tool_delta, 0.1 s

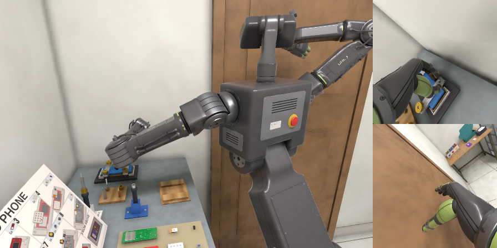R 515 -8 1129, 9 15 98, 97 20 -12, 96, tips 15 -12 123, 21 106 124, 4 106 125, -13 107 122, -28 104 102. L -317 520 1005, -1 100 0, 96 1 -29, 19, tips 16 -30 124, 24 -63 125, 6 -63 125, -10 -40 65, -21 -39 59. Base. Camera 578, -1 32 95, 100 2 0

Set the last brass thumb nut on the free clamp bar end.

R500500501 L500500500499499505497t499498500i500502500m500503500r500500501l500500501 B500500500
